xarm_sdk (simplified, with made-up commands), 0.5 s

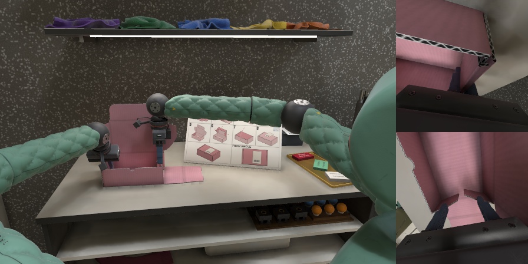R 894 54 83, 0 1 -100, 95 -30 0, 68. L 990 240 35, 50 -18 -85, 35 94 0, 9. Base. Camera -30 325 505, 86 -41 -32, -43 -90 0
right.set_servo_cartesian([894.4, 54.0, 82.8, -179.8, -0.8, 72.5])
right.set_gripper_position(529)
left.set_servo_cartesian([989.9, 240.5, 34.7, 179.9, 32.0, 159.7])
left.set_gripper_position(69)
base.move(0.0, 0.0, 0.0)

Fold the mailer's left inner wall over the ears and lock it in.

right.set_servo_cartesian([893.6, 53.2, 68.3, -179.4, -0.4, 72.7])
right.set_gripper_position(542)
left.set_servo_cartesian([989.2, 241.0, 20.5, 180.0, 32.0, 159.9])
